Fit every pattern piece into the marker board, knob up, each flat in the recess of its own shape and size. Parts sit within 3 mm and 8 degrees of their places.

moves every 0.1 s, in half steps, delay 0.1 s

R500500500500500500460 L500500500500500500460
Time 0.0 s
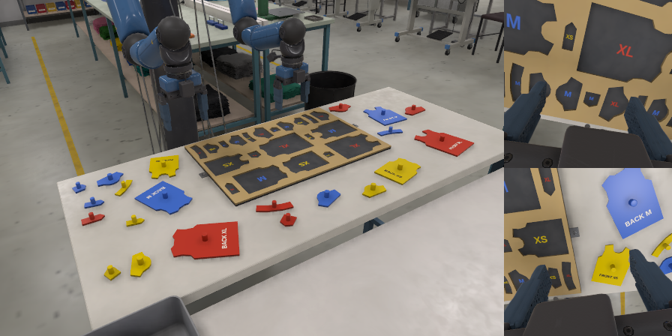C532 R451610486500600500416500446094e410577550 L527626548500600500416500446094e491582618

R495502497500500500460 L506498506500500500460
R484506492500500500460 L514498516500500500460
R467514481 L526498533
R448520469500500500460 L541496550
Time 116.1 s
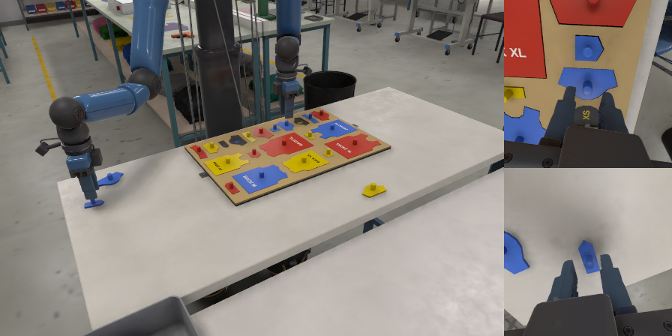C532 R387648462500600500521500402030e413600537 L524644566500600500464500593030e532598645

R502526501
R500524500
R500518500
R500510500
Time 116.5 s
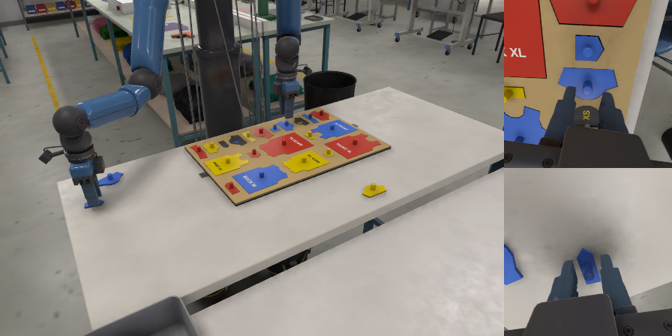C532 R387654462500600500521500402030e413600537 L524644566500600500464500593030e532598645

hold
hold
R500500500500500500470
hold
hold
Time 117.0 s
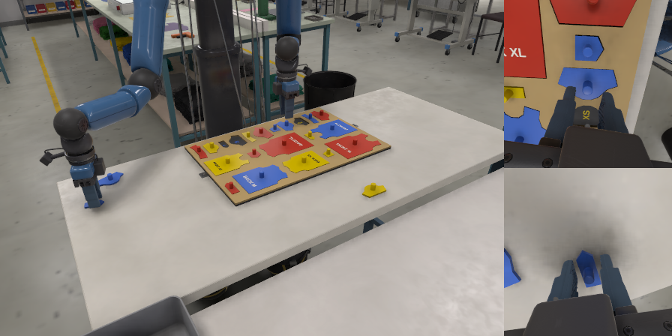C532 R387654462500600500521500402023e413600537 L524644566500600500464500593030e532598645

hold
hold
hold
R500496500 L501500498
R500476500 L505500491
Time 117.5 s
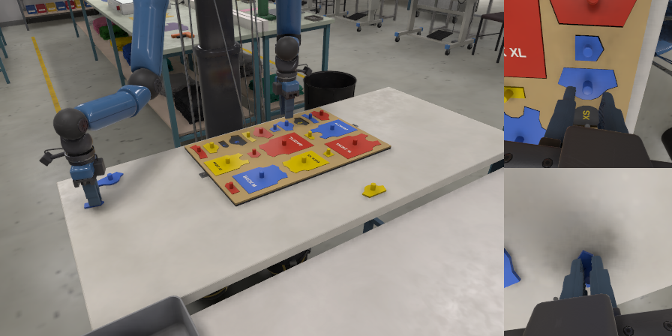C532 R387654462500600500521500402011e413600537 L524644566500600500464500593030e532598644

R501456503 L510500482
R510452509500504500500 L516500463
R522460518500510500500 L525498449
R538476531500518500500 L530498438
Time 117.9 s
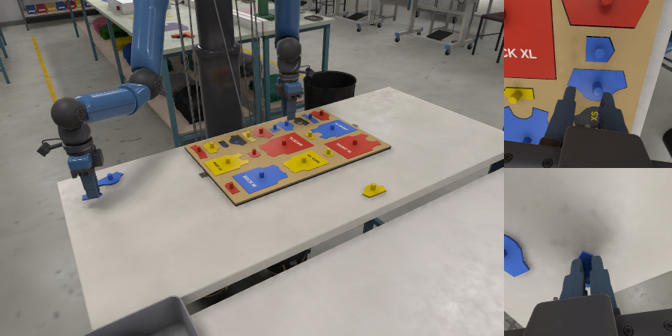C532 R389646463500600500519500402011e414601539 L527644560500600500464500593030e528602637

R553492544501526498500 L532500433
R566500557501530498500 L535500429
R572500563500532500500 L535500431
R574500564500534500500 L535498431
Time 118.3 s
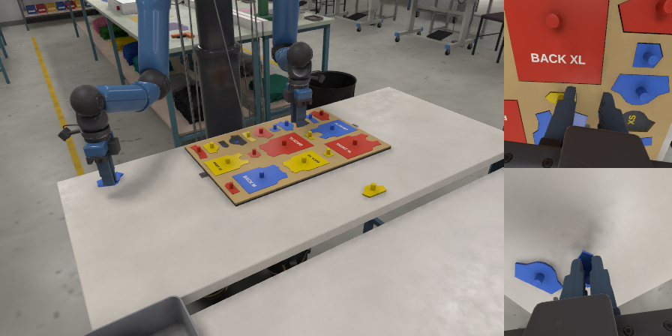C532 R401644474500600499499499400011e421605552 L534644545500600500464500593030e526606620

R574502564503536499500 L535498431
R574502564503536499500 L533500431
R572500563501534498500 L533500431
R572500563501534498500 L533498431
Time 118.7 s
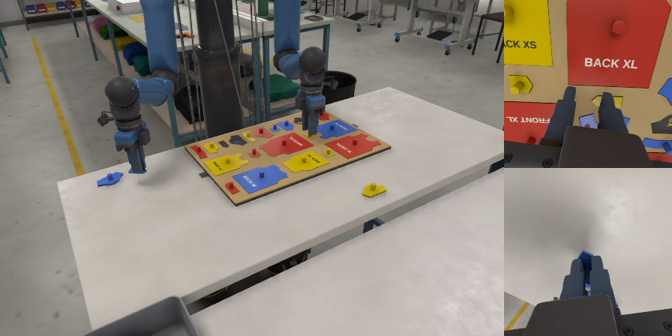C532 R417644488499600500472500404011e425607567 L542644530500600500464499593030e528607603

R574502564500534500500 L533498431
R573500566500534500500 L533500431
R574500564501534498500 L535500431
R574502564501534498500 L533498429
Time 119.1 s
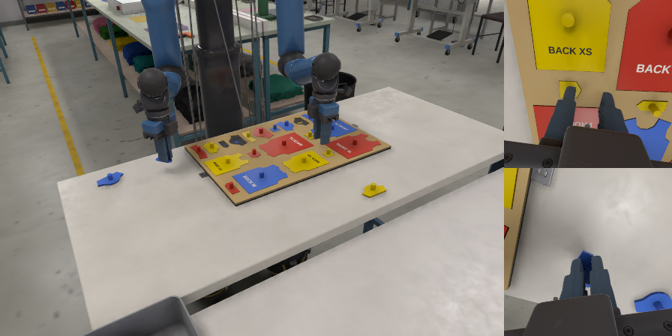C532 R434644502499600499448499415011e424607580 L549644514500600500464499593030e532606587

R572502563501534498500 L533498429
R574500564501536498500 L533498431
R574500564501536498500 L533498431
R575502562501534498500 L533500431
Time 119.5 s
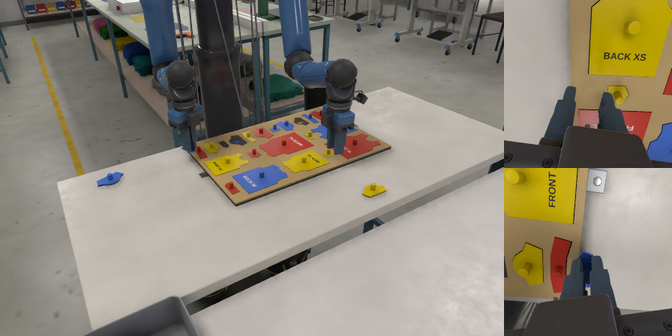C532 R450644517499600499427499432011e417606588 L557644498500600500464499593030e537601572

R575502562501534498500 L535500431
R569500558501532498500 L535498431
R561502551501528498500 L533498431
R545508538503520499500 L529498436
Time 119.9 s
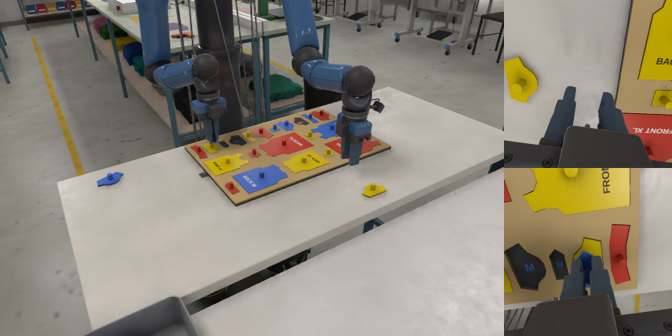C532 R465644530499600499412499452011e411605585 L564644483500600500464499593030e542592557

R529514522503512499500 L526498445
R513526511501506498500 L519498460
R505532504 L512498475
R500520500 L506498489
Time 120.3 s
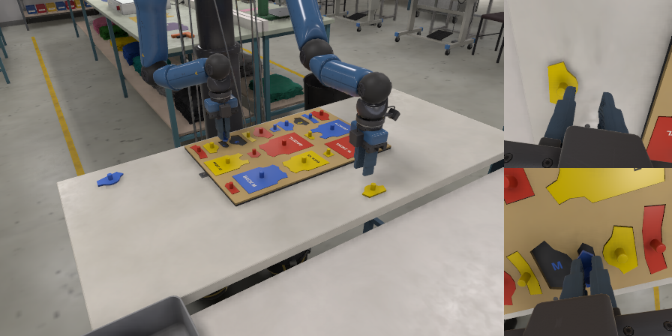C532 R470648534500600500409500460011e410605584 L569644472500600500464499593030e546585548

R500506500
hold
hold
hold
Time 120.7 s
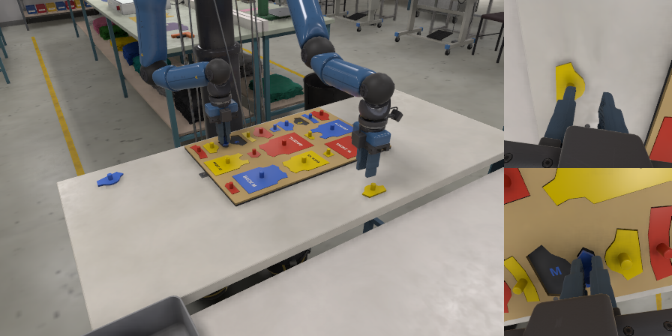C532 R470650534500600500409500460011e410605585 L570644471500600500464500593030e546585547

L500500500
R500500500
R499504502
R499508502
R500510500
R500508500
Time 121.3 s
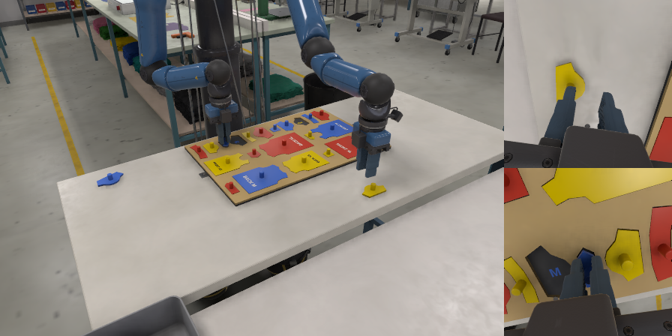C532 R470651535500600500409500459011e409605585 L570644471500600500464500593030e546585547

R500506500
R500504500500500500519
hold
hold
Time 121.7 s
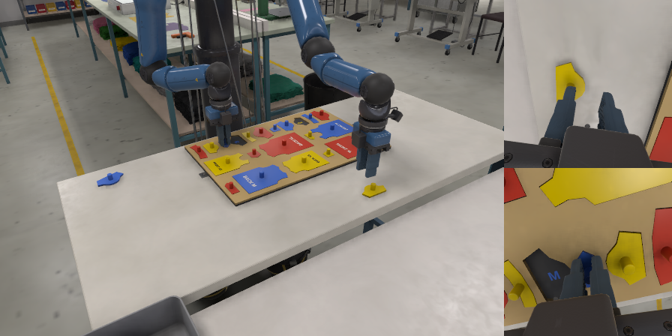C532 R470653534500600500409500459011e409605585 L570644471500600500464500593030e546585547

hold
hold
hold
hold
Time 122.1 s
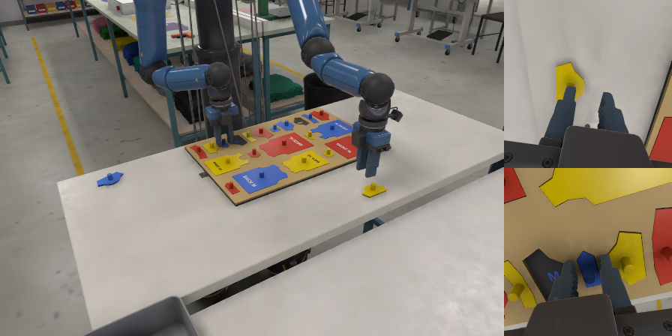C532 R470653534500600500409500459030e409605585 L570644471500600500464500593030e546585547

hold
R499490502 L506500496
R499474502 L513500487
R495462496 L519506481
R484460491 L522520478
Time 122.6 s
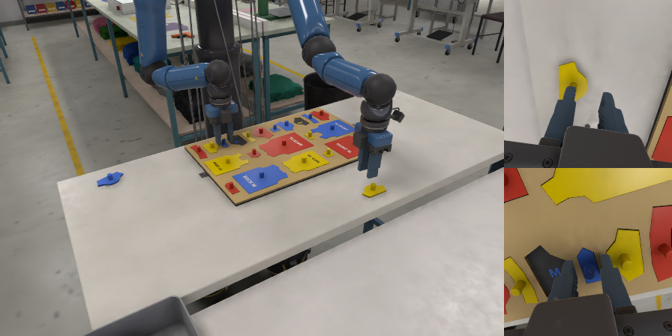C532 R470649535500600500409500459030e410605585 L572644469500600500464500593030e548581544

R464470482 L516524484
R443486469
R426496461 L501500498
R415500458
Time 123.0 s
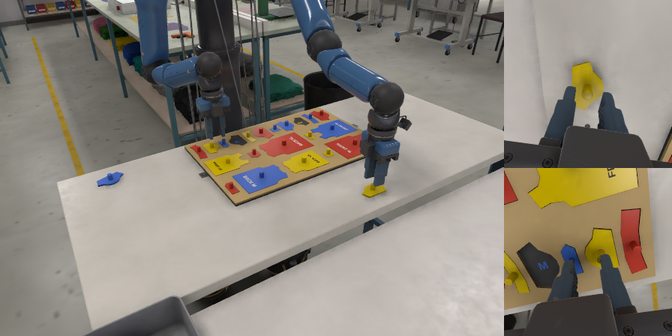C532 R461643529501600500409501459030e412605590 L575648466500600500464500593030e549578542

R410500454
R408500452
R409500450
R409500450
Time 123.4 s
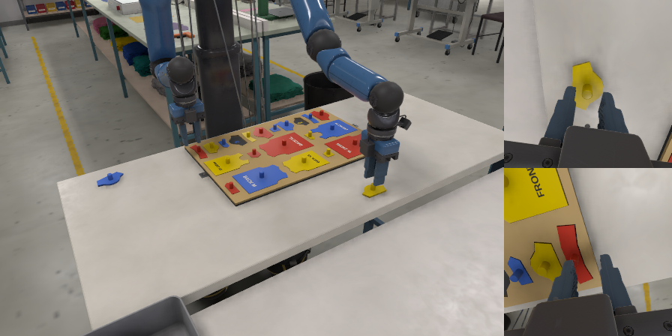C532 R441643519501600500409501460030e420605593 L574648467500600500464500593030e549578542

R408500452
R408500452
R408500452
R408500452
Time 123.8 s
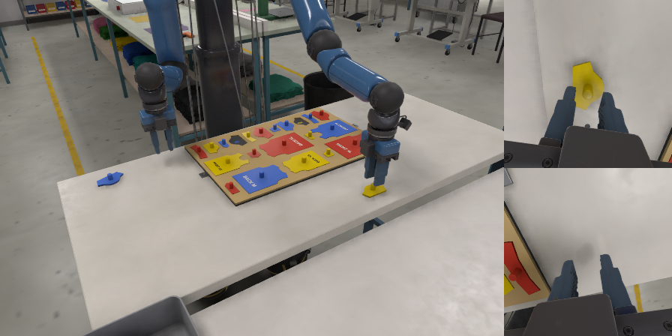C532 R421643508501600500409501459030e427607583 L575648466500600500464500593030e549578542

R409500450
R409500450
R412500453
R419500457
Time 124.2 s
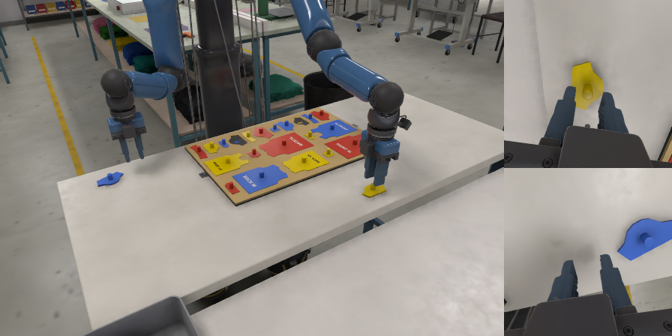C532 R401644498501600500409501459030e424607569 L575648466500600500464500593030e549578542

R434506464
R455520475
R476522488
R491510495
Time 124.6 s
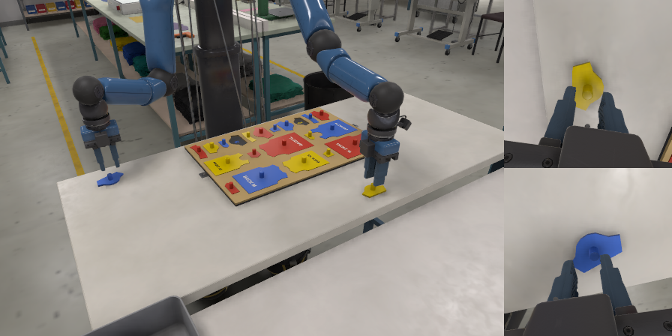C532 R389647491501600500409501459030e420607561 L574648466500600500464500593030e549578542

hold
hold
hold
hold
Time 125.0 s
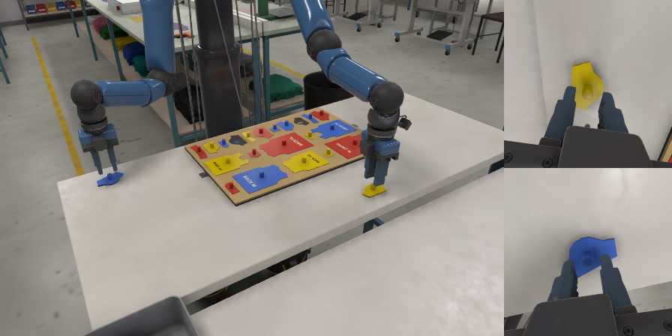C532 R388647491500600500409500459030e420607561 L575648466500600500464500593030e549578542

R500512500 L500512500
R502526501 L501522503
R502528501 L501526503
R500526500 L500524500
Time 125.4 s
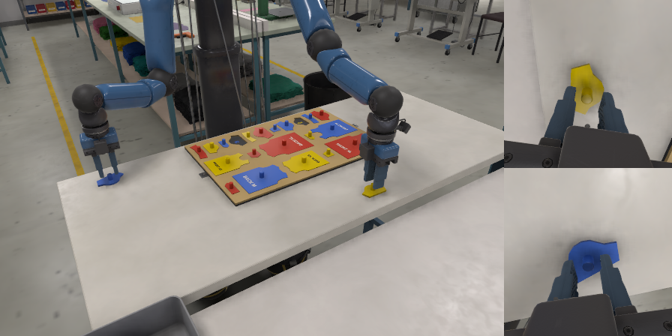C532 R388652491500600500409500459030e421607562 L575652467500600500464500593030e550577541

R500518500 L500516500
R500510500 L501508498
L500504500
hold
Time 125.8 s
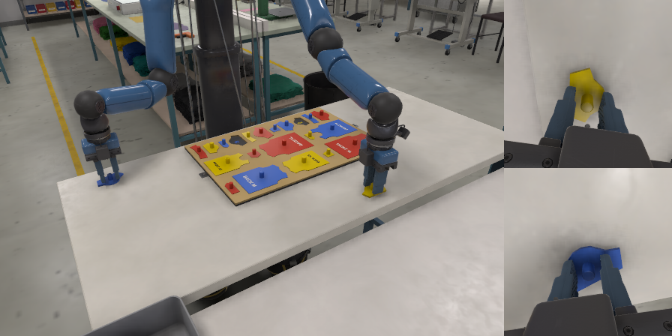C532 R388654490500600500409500459030e421607563 L575654467500600500464500593030e550576540

R499500502500500500470 L500500500500500500470
hold
hold
L499500502
hold
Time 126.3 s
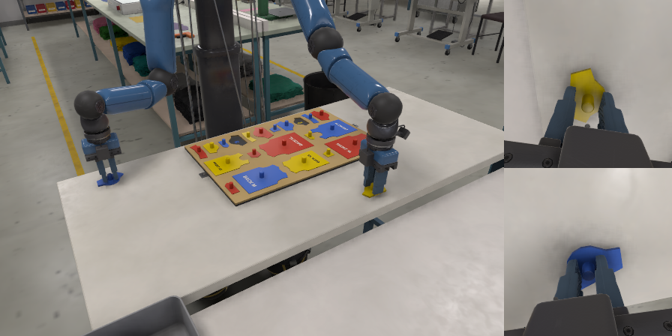C532 R388654491500600500409500459013e421607563 L575654466500600500464500593020e550576540

hold
R500496500 L500496500
R500476500 L500476500
R502454501 L499456502
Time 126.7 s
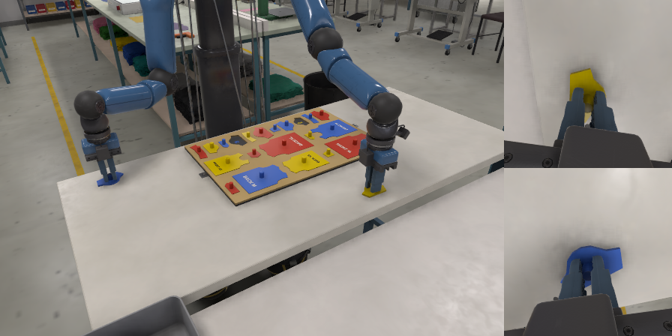C532 R388654491500600500409500459012e421607562 L575654467500600500464500593013e550577541

R507450504500504500500 L497452510500496500500
R516458509500510500500 L493460521500492500500
R532476519500520500500 L486476537500484500500
R546494525500528500500 L480492555502478501500
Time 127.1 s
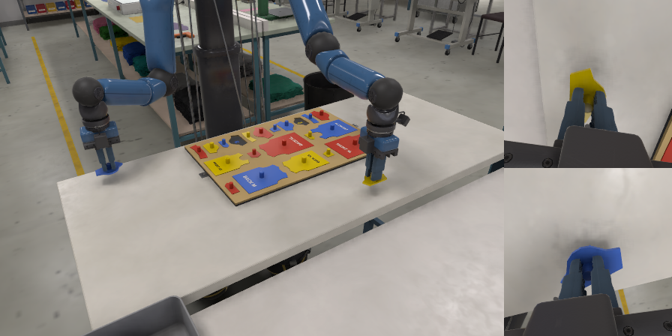C532 R391644492500600500406500465012e422607564 L574644470500600499459501591013e547584547

R557500533500532500500 L477500566502472501500
R562500535501534498500 L475500572500470500500
R562500535501536498500 L474500576500468500500
R562500535500538500500 L474500574502468501500
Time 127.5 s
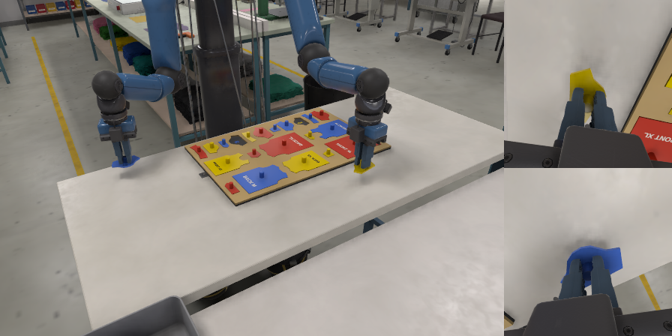C532 R404644499500600500401500489012e426607574 L568644484500600500441501580013e542595562

R562500535500538500500 L475500572502470501500
R562500535501536498500 L475500572500468500500
R560500534501536498500 L475502572500468500500
R560500534501538498500 L474500574502470501500
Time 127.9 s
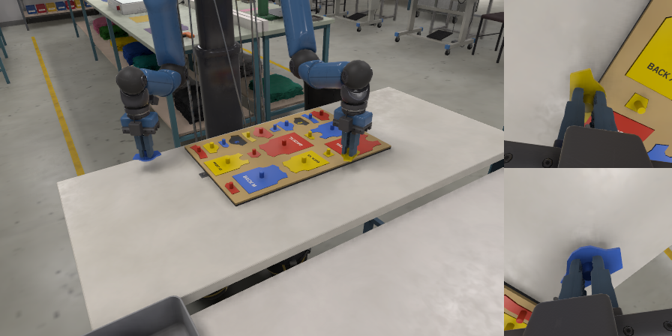C532 R418644507499600500402499518012e426607584 L563644501500600499423501563013e537603577

R562500535500538500500 L474500574502470501500
R562500535500536500500 L475500572500468500500
R562500535499536497500 L474500574500468500500
R562500535499538497500 L474500574502470501500
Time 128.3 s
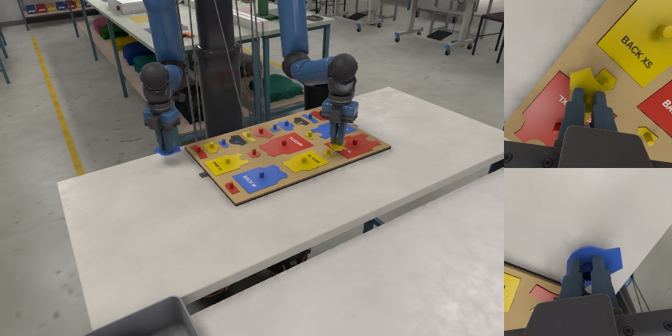C532 R431644514499600500410499545012e422605592 L557644517501600500410501543013e532607592

R562500535501538498500 L475500572502470501500
R562500535501536498500 L475500572500468500500
R563500533500536500500 L475500572500468500500
R563500533500538500500 L475500572499470502500
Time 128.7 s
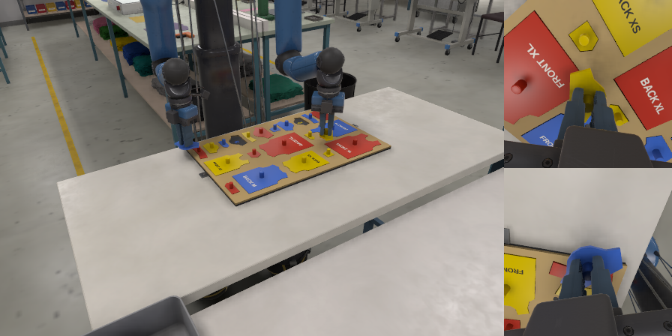C532 R445644522499600500427500568012e415604594 L551644533501600500402501520013e527607608

R562500535501538498500 L474500574501470503500
R562498535501536498500 L475500572502468501500
R563498533501538498500 L473502571500468500500
R563500533501538498500 L473500571500470500500
